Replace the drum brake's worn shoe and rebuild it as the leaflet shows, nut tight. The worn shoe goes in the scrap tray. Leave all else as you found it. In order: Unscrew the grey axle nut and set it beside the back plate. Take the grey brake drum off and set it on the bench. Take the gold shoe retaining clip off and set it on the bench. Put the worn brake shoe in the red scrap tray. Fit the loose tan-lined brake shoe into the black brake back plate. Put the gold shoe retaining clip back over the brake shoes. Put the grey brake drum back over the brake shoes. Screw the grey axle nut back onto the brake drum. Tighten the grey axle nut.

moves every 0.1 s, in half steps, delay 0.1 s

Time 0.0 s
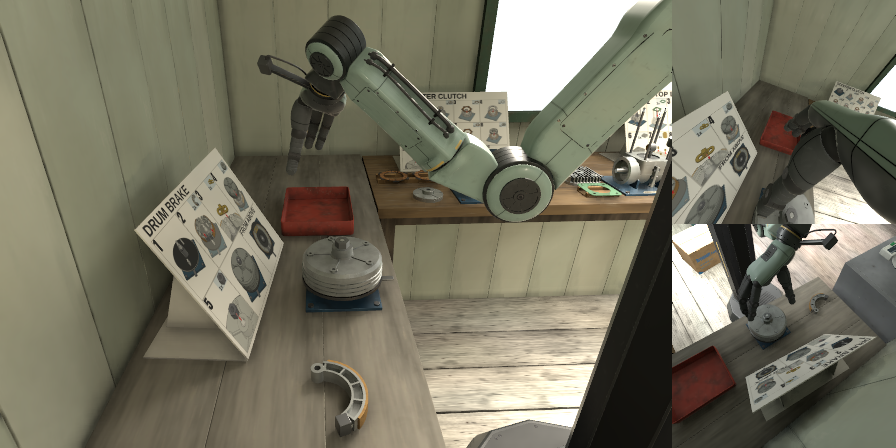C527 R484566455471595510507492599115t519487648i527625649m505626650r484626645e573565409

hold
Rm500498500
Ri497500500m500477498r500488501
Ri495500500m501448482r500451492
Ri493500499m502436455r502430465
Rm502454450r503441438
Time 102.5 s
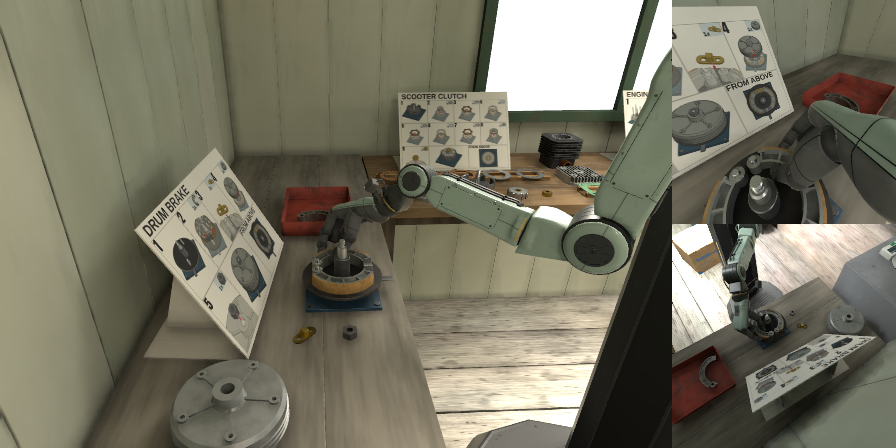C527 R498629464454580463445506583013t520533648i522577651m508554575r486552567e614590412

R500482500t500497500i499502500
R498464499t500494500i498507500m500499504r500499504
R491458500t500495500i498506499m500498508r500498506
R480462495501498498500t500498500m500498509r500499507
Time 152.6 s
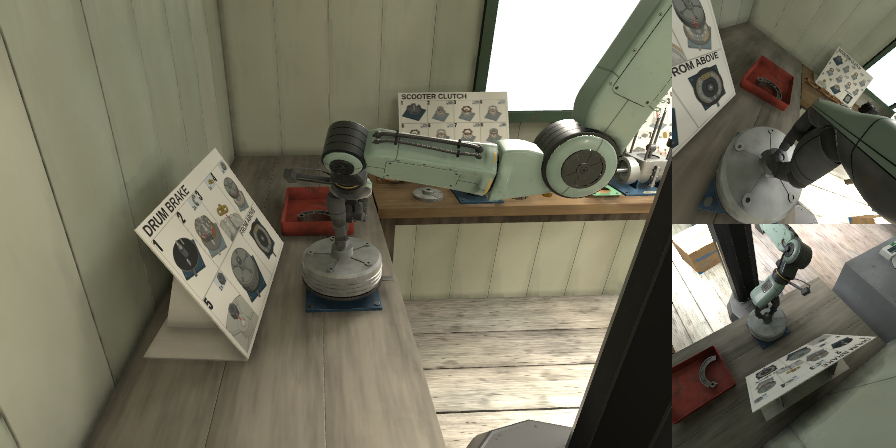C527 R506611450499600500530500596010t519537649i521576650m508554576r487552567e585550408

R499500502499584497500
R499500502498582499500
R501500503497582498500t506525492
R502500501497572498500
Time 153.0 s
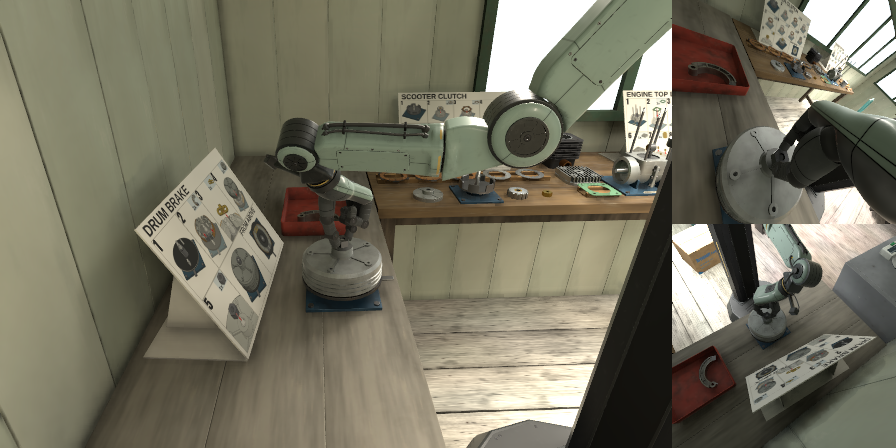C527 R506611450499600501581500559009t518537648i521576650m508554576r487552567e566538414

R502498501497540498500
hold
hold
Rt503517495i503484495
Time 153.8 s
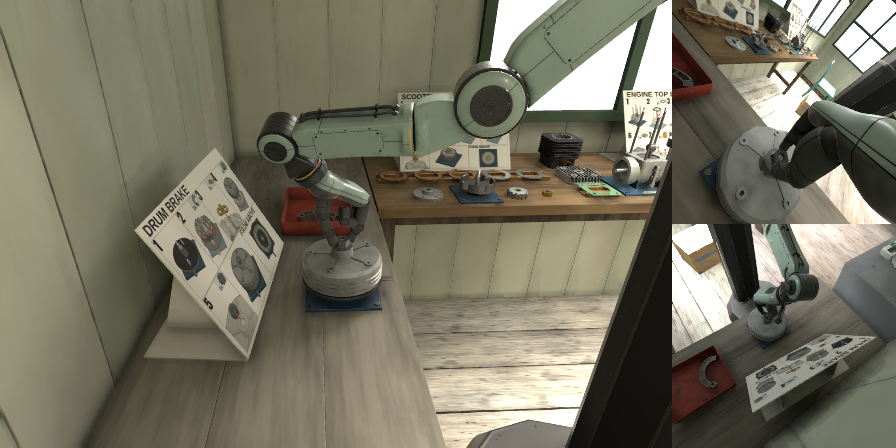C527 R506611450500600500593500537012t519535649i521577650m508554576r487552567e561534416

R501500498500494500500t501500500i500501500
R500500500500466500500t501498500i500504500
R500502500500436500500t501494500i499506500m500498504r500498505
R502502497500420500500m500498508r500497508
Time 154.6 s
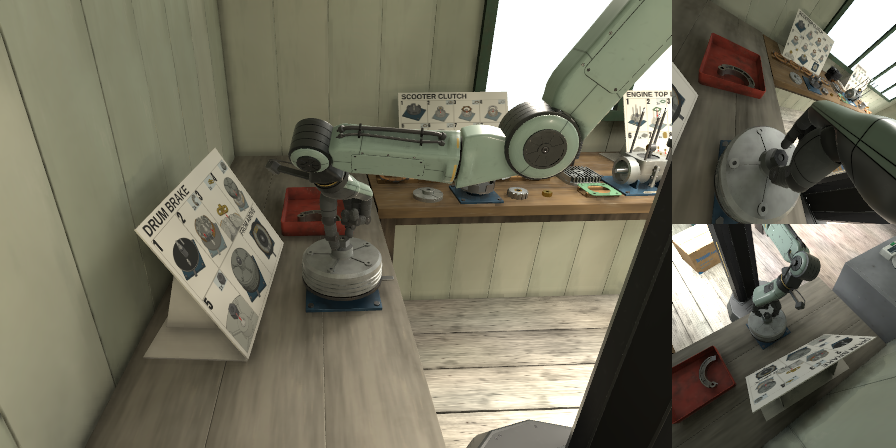C527 R506610450500600500546500589021t519528649i520584650m508551586r487549576e581548409

R500500500502416501500m500501502
R501500498502420501500
R503500499501424503500m500501501
R502500501501430503500
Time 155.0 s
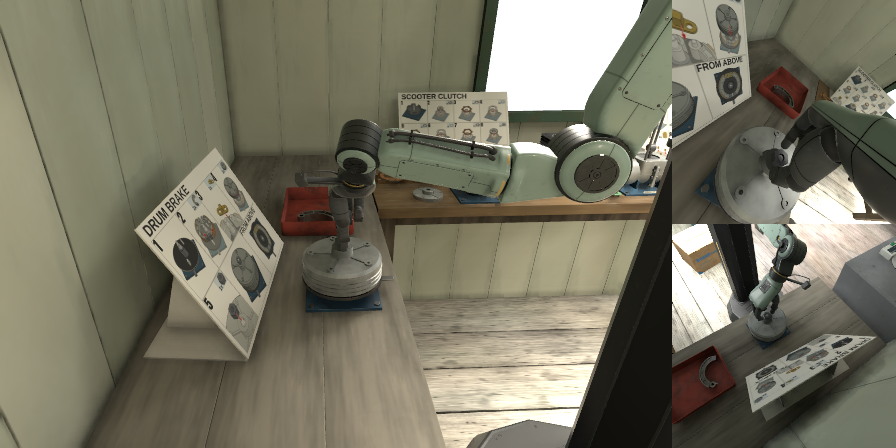C527 R506611450501600500477500597021t519528649i520584650m508552589r487549579e603557407

R500500500499434502500
R500500500499436502500
R500500500499440502500
R500500500499444502500
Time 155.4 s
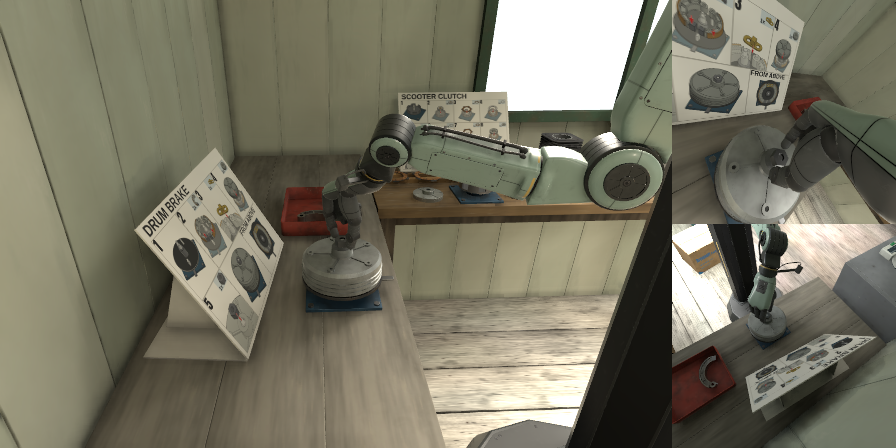C527 R506611450501600500434501575021t519528649i520584650m508553589r487549579e612559407

R500500500499446502500
R500500500499446502500
R500500500499446502500
R499500502499446502500
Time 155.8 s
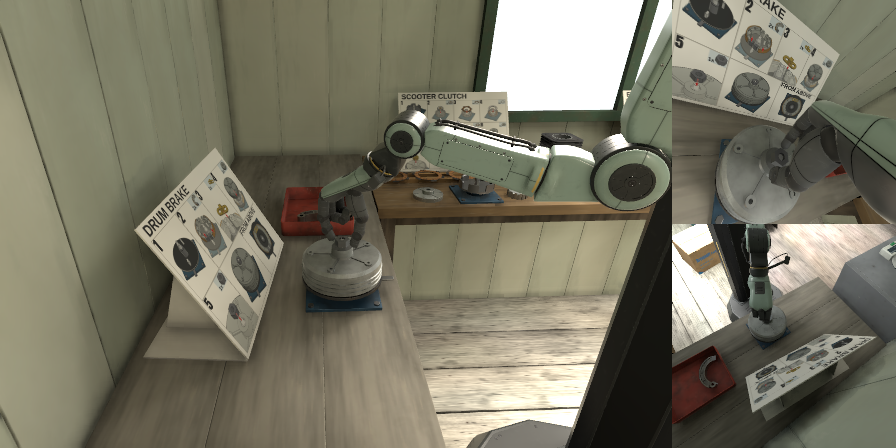C527 R506611450501600500409501541021t519528649i520584650m508553589r487549579e614559408

R499500502499446502500
R500500500499446502500
R502500501500444500500
R502500501498440499500
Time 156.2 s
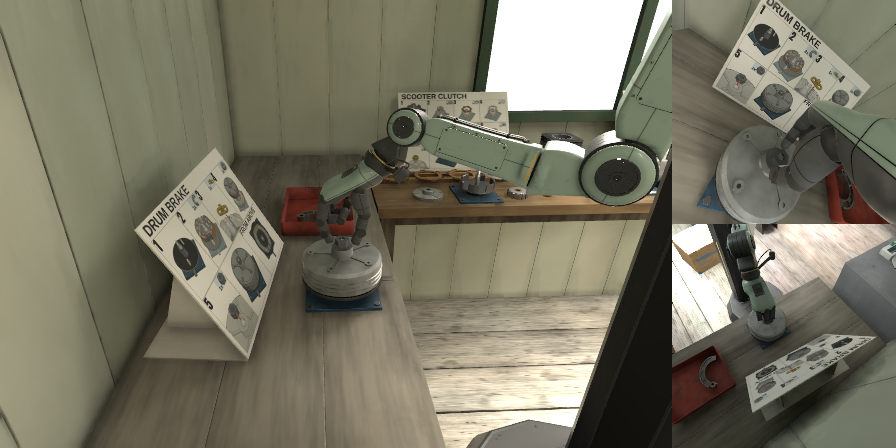C527 R506611450500600500400500501021t519528649i520584650m508553589r487549579e610558412

R500500500498438499500
R499500502498434499500
R499500502498428499500
R500500500498422499500
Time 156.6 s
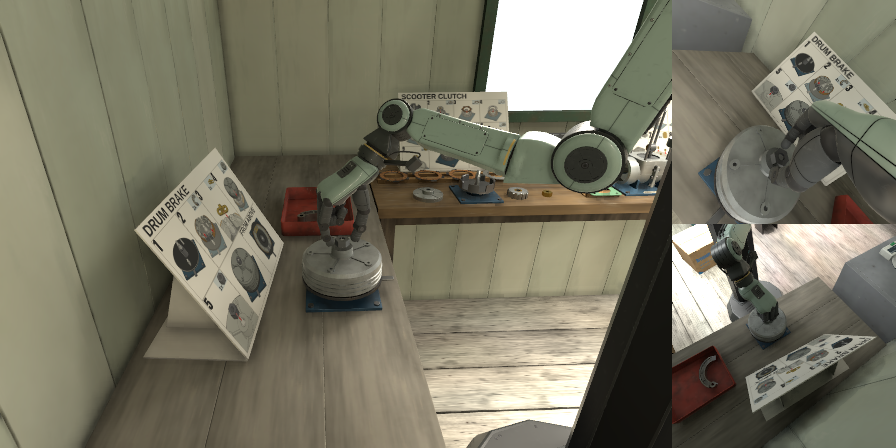C527 R506611450500600500412500453021t519528649i520584650m508553589r487549579e600554421

R500500500499416497500
R500498500499412497500
R500498500499412497500
R500498500499414497500
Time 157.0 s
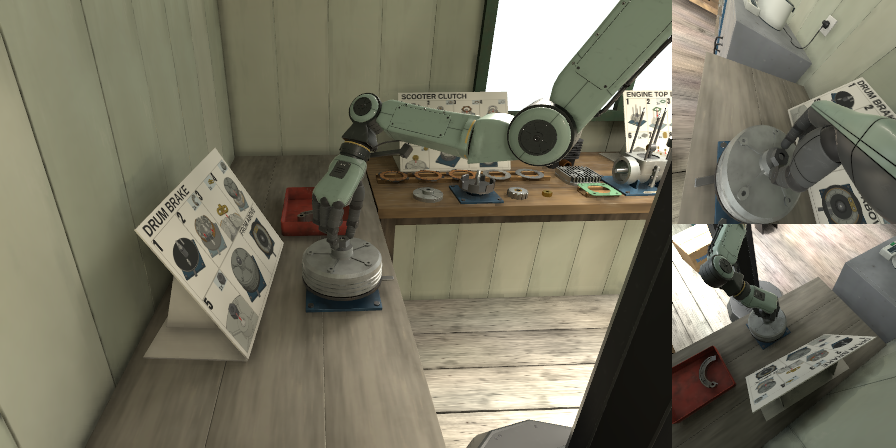C527 R506611450499600500457500410021t519528649i520584650m508553589r487549579e583545432

R500498500499430497500
R501498498499464497500
R501498498
hold
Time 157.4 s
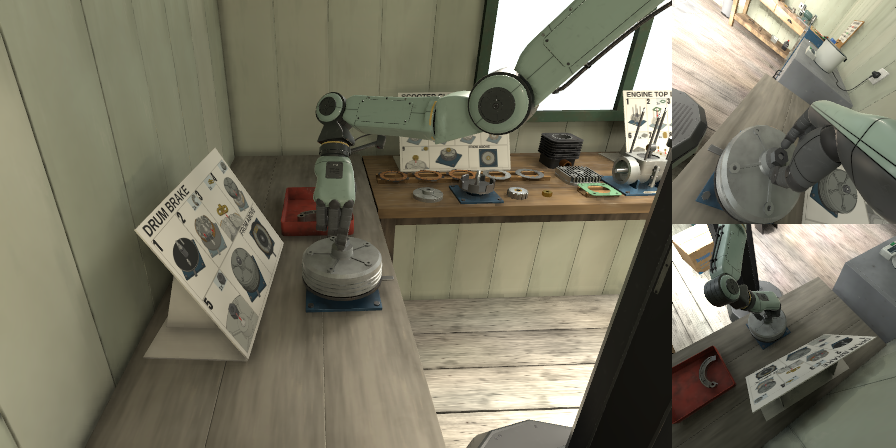C527 R506611450500600500496500400021t519528649i520584650m508553589r487549579e574538436

hold
Rt500504500i500497500
R500502500500502500500t500506500i501495500
Rt500506500i501495500
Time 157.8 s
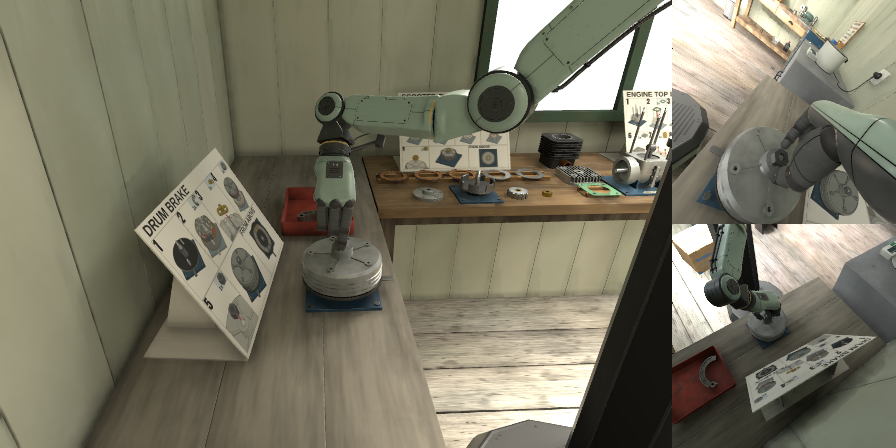C527 R506611450500600500496500400019t520530649i520583650m508553589r487549579e574537436

R500500500500504500500t500505500i501495500
R500498500t500505500i500495500
R500500500500506500500t500500499i500498500
R500500500500536500500t501509497i501491497m500500499r500500499
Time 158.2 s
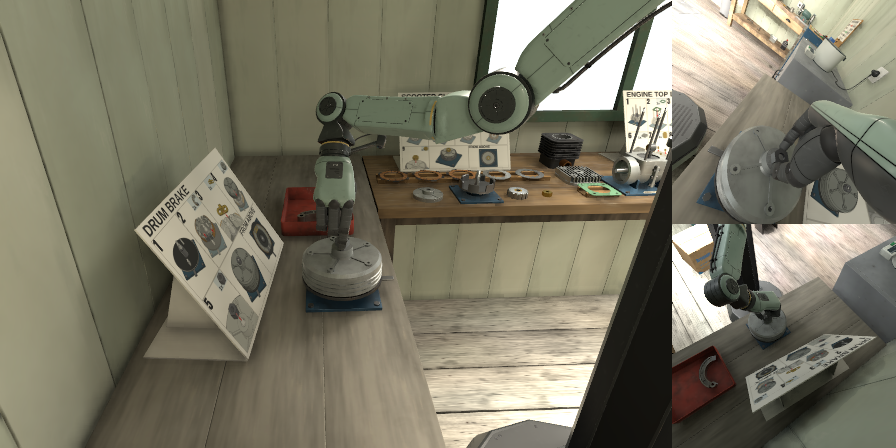C527 R506611450500600500493500400012t520535649i521578651m508553589r487549579e574538436

R500500500500570500500t502519494i503482494m500500496r500500496
R503500499502586501500t503526492i504475491
R503500499502590501500m500500496r500500496
R501500498499588502500m500500496r500500497
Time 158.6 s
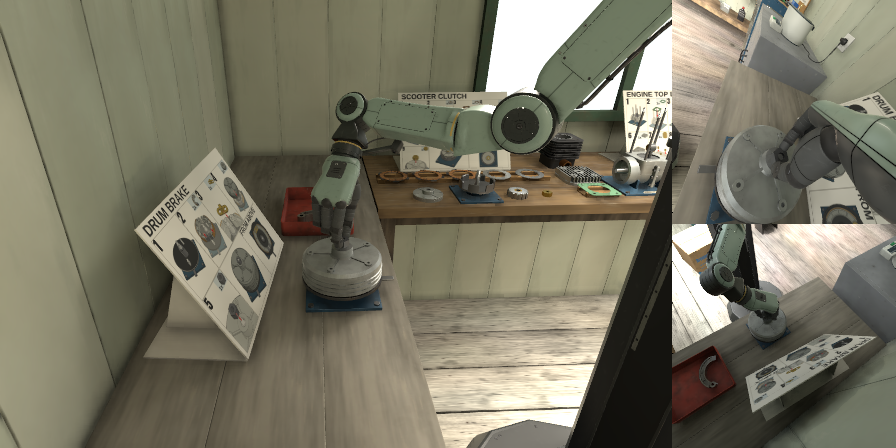C527 R506611450501600500445501417009t519537648i521577650m508553586r487549576e591549428

R501500498499584502500m500500496r500500497
R501500498502580501500m500500496r500501497
R501500498502572501500
R501500498501566503500m500500496r500501497
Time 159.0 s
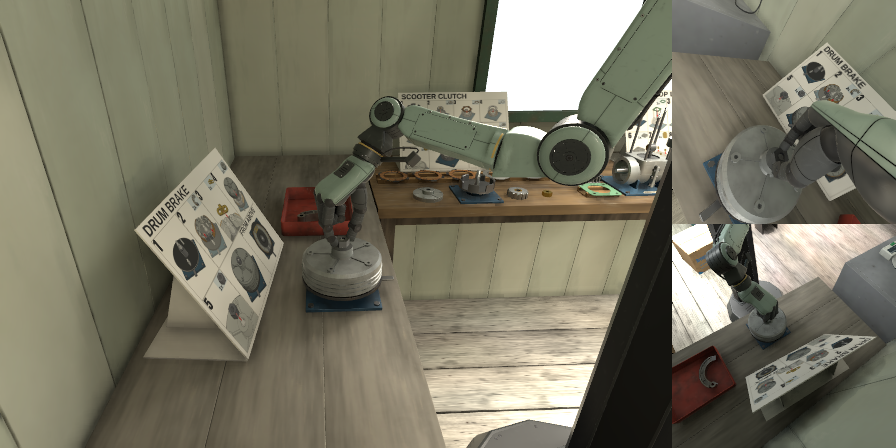C527 R506611450501600500407501464009t519537648i521577650m508553581r487549572e605556417

R501500498502564501500
R498500499502562501500m500500497r500501497
R498500499502558501500m500501498
R501498498502556501500
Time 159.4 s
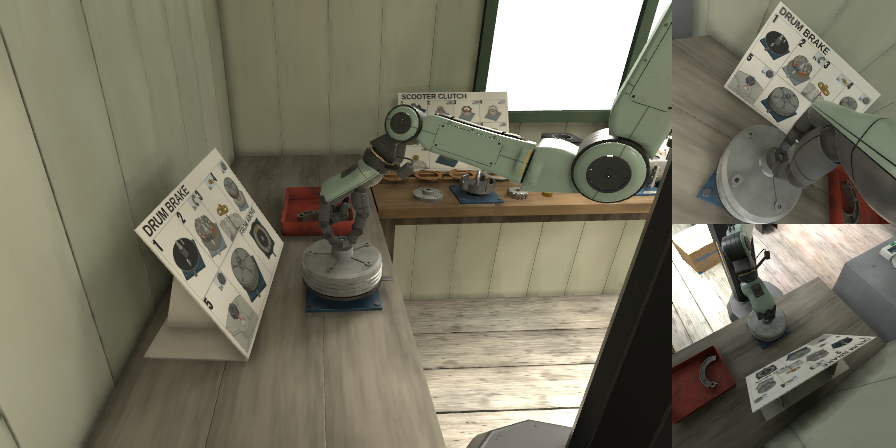C527 R506611450500600499401500511009t519537648i521577650m508553577r487550569e613558410

R498500499502556501500r500501499
R498500499502554501500
R500498500502554501500
R498500499500556500500
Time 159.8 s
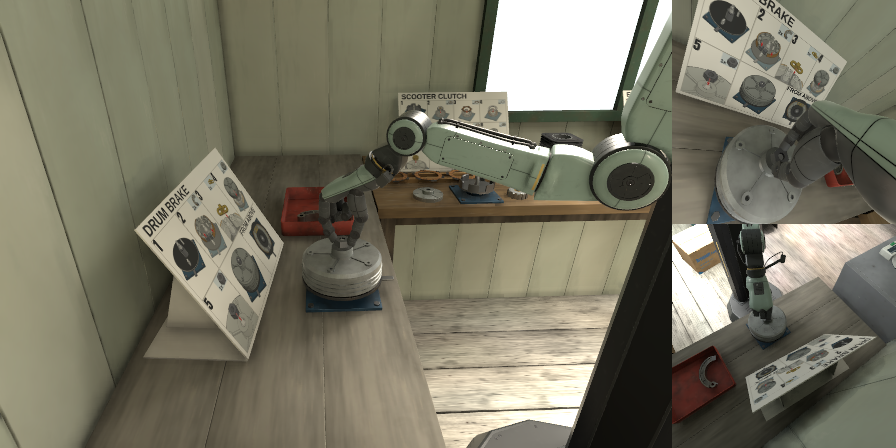C527 R506611450500600499414500550009t519537648i521577650m508554576r487552567e615559407

R498500499501556498500
R498500499501558498500
R498500499503560499500
R500500500503562499500
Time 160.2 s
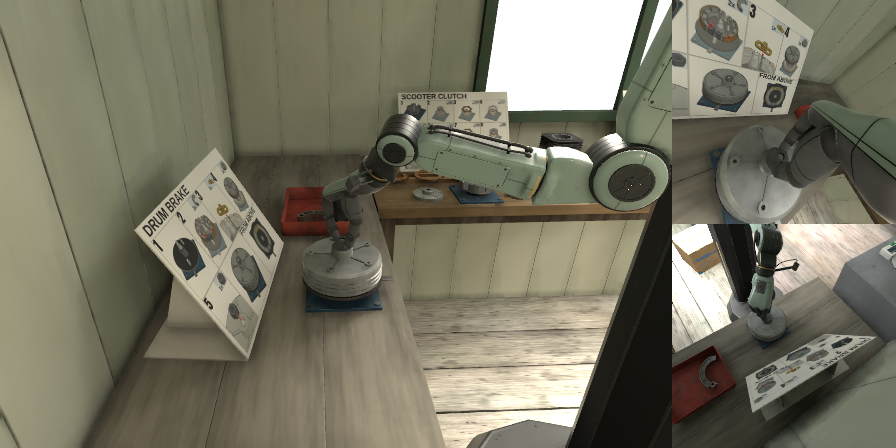C527 R506611450500600499439500579010t519537648i521577650m508554576r487552567e611559407

R499500502500566500500
R499500502498572499500
R497500501499576497500
R497500501501580498500
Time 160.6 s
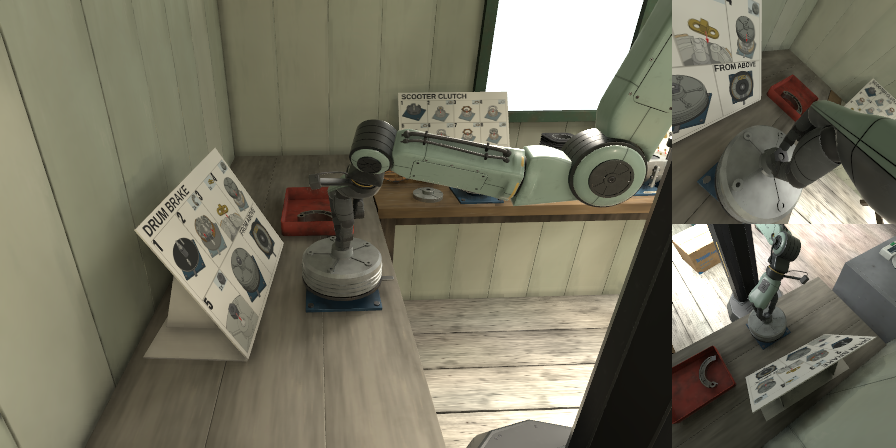C527 R506611450499600499492501600010t519537648i521577650m508554576r487552567e597555407

R499500502501584498500
R499500502499584497500
R499500502498582496500
R499500502498582496500
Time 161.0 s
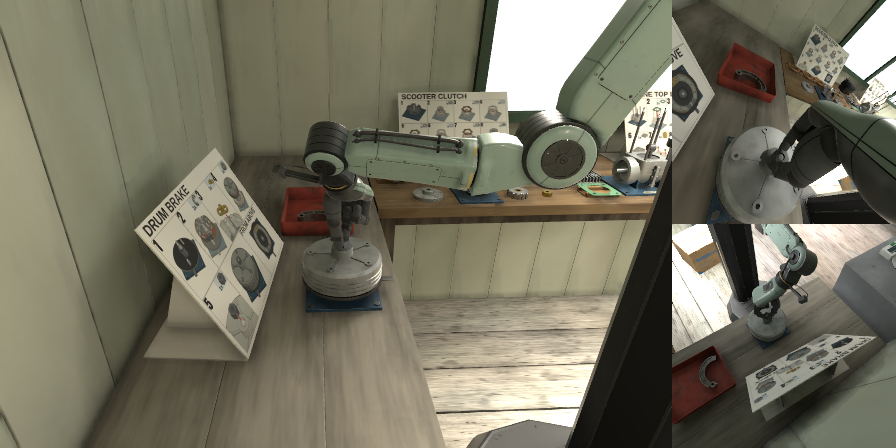C527 R506611450498600500552500585009t518537648i521577650m508554576r487552567e577546410

R499500502499582497500t506524492i504477492
R501498503499580497500
R502498501498558499500
hold
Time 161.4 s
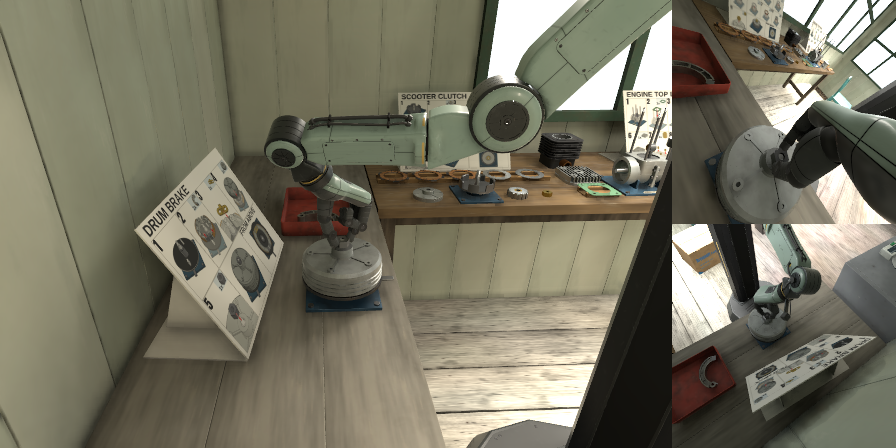C527 R506611450500600501591500542010t519537648i521577650m508554576r487552567e562535416

R501498503498504499500
hold
R501498503498500499500
Rt504522493i503479493
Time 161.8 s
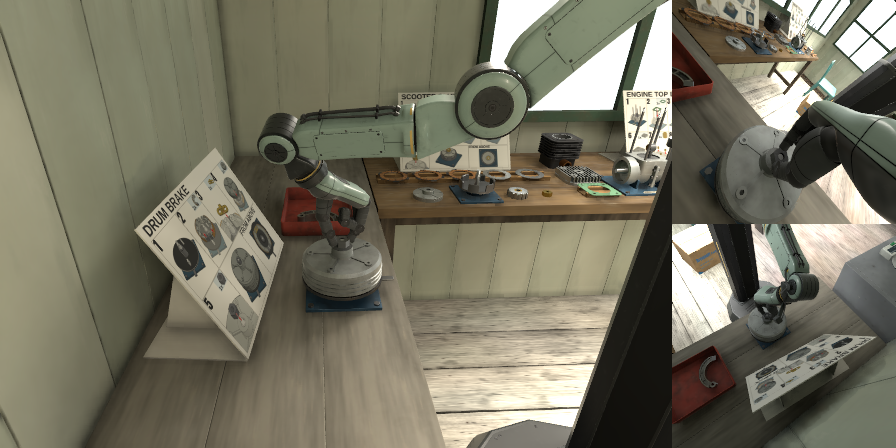C527 R506611450500600501593500537010t520537649i521576650m508554576r487552567e561534416

Rt502510497i501490497
Rt500499500i501500500
Ri500501500
hold
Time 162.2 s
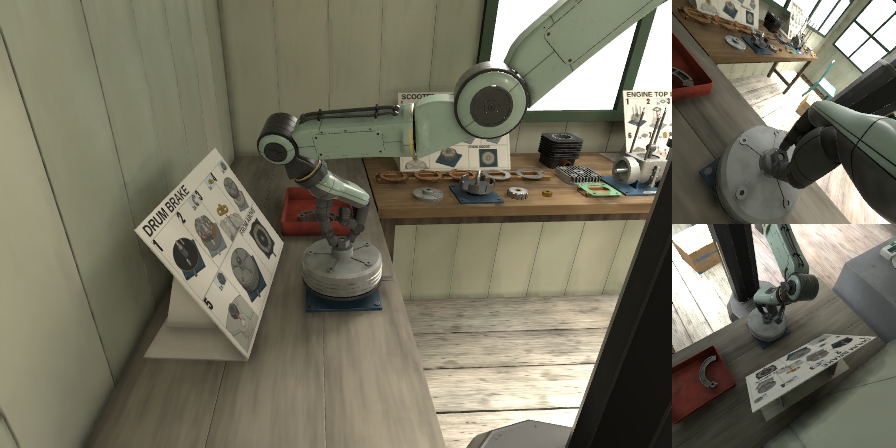C527 R506611450500600501593500537012t519534649i521577650m508554576r487552567e561534416

Rt501500500i500501500
R500502500t501499500i500502500
R500502500500476500500t501494500i499506500m500499502r500499502
R500500500500442500500t501493500m500499507r500498506
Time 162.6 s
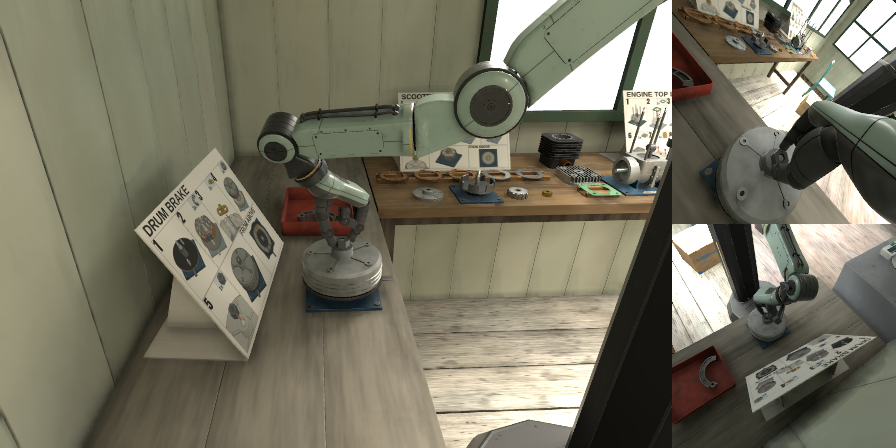C527 R506611450500600500593500537014t519533649i521579650m508554576r487552567e561534417

R502500497500422500500t500496500i499503500m500498509r500497508
R504500498500418500500m500499509r500498508
R503500499500418500500m500500503r500499506
R500502500502416501500m500500503
